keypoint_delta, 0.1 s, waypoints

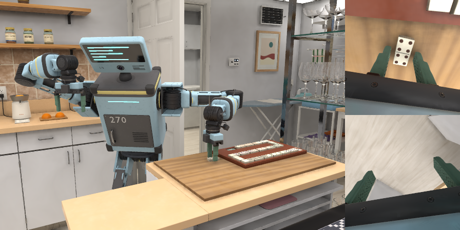R -466 208 1270, 0 100 0, 99 0 -15, 110. L 186 441 1269, 0 100 0, 35 0 -94, 43. Base. Camera 470, 0 18 98, 100 1 0

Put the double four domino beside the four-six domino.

L500500500490499525510500473 B500500500
